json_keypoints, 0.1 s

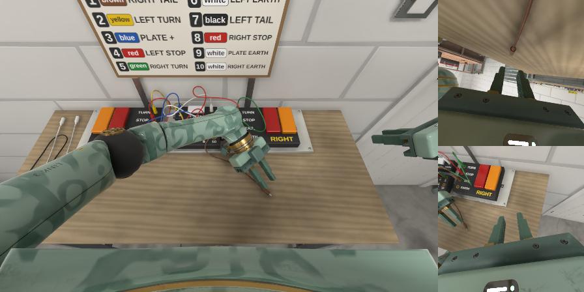R 388 -403 211, 56 25 -79, 42 -91 1, 26. L 335 -142 60, -59 -57 -57, 69 -72 0, 26. Base. Head 0 57. Camera 107 0 605, 54 0 -84, 0 -100 0
{"right": {"points": [320.7, -432.3, 305.8, 378.2, -382.2, 210.4, 397.1, -423.6, 210.9]}, "left": {"points": [406.7, -74.1, 128.2, 351.3, -158.9, 59.9, 319.5, -125.7, 59.9]}, "base": [0.0, 0.0, 0.000], "head": [0.002, 1.000]}

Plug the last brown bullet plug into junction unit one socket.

{"right": {"points": [320.9, -432.3, 305.8, 378.3, -382.1, 210.4, 397.3, -423.5, 210.9]}, "left": {"points": [406.8, -73.4, 126.8, 351.9, -158.2, 58.1, 320.1, -125.0, 57.9]}, "base": [0.0, -0.1, 0.000]}
